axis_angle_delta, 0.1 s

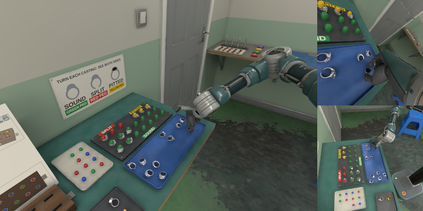R 455 -337 19, 0 0 -100, 49 -87 0, 17, tips 14 24 125, 15 70 126, 6 43 74, -9 41 66, -21 39 60. Base. Camera 322 292 550, 35 -76 -55, -90 -43 1

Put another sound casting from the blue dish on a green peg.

position: 0.0 0.0 0.0; gripper: 1.6; thumb: 0.1 0.3 0.0; index: 0.0 -0.3 0.0; middle: 0.0 0.0 0.0; little: 0.0 0.0 0.0
base: 0.0 0.0 0.0
